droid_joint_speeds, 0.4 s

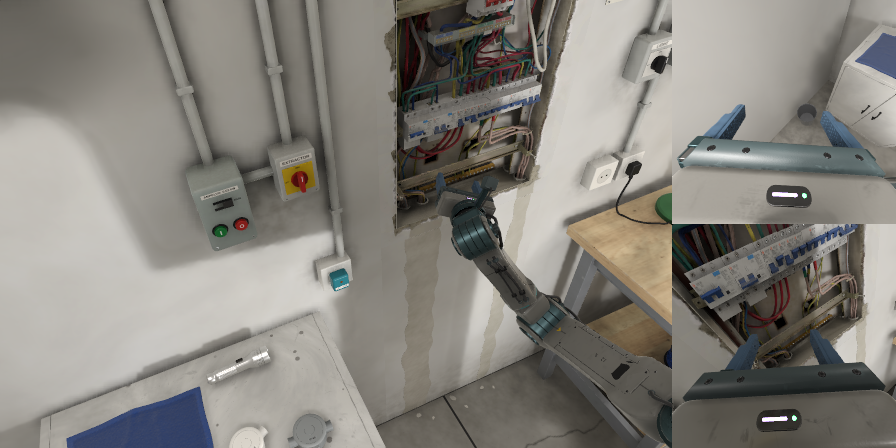R joints 46 44 113 -25 -103 49, 541 -634 413, 34 -93 -15, -91 -29 -30, 74. L joints 21 115 81 -69 65 -19, 504 706 521, 76 12 -64, -6 -97 -25, 110. Torso joints 731. Camera 414 234 1103, 33 -65 -68, -92 -38 -9

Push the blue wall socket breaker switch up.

[0.18, 0.33, -0.21, 0.37, 0.04, -0.47, 0.33, -0.01, 0.00, 0.00, 0.01, -0.01, 0.00, 0.00, 0.000]
